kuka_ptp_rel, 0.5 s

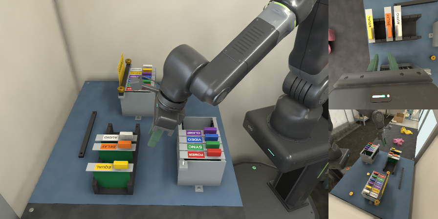R joints -16 30 91 -16 44 45, 596 40 180, 31 -11 -94, -33 -94 0, 28. Torso joints 427. Camera 713 471 650, -25 -72 -64, -95 32 1

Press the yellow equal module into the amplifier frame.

PTP_REL {A1 1.20, A2 10.46, A3 -15.13, A4 1.02, A5 3.52, A6 -2.63}
